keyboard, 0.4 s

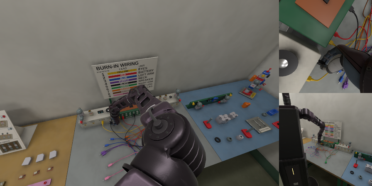R -223 745 393, -72 68 -12, 69 73 -3, 7, tips 12 30 104, 19 49 105, 5 50 104, -9 36 47, -18 35 43. Base. Head -60 46. Camera 795, 0 72 69, 100 0 0

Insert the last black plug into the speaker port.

> a3 r1 w7 x7 index 1 1 1
